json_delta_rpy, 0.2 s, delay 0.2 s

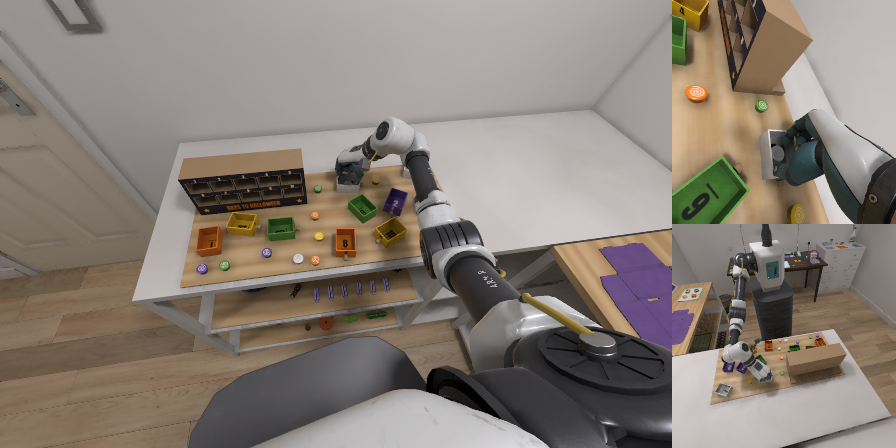R 627 -255 38, 0 0 -100, 78 62 0, 17, tips 15 25 124, 15 70 125, 6 44 67, -10 41 59, -22 41 54. Base. Camera 87 -28 619, 55 -19 -81, -31 -95 1

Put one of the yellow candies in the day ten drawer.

{"arm": {"position": {"x": -0.4, "y": -4.1, "z": 21.3}, "rotation": {"roll": 0.1, "pitch": 0.1, "yaw": -2.0}, "grip": 0.19, "middle": {"middle_x": 0.0, "middle_y": -1.0, "middle_z": 0.5}, "ring": {"ring_x": 0.0, "ring_y": -0.1, "ring_z": 1.0}, "little": {"little_x": -0.2, "little_y": 0.0, "little_z": 1.0}}}
